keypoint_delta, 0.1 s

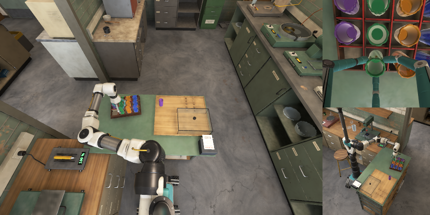R -364 1003 598, 0 100 0, 95 0 -32, 37, tips 0 -26 199, 21 11 199, -21 11 199. Base. Head -88 58. Camera 1079, 0 85 52, 100 0 0

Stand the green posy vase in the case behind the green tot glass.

R500501500514499495486499505t500504499i496497498m503497499 B500500500 E500500
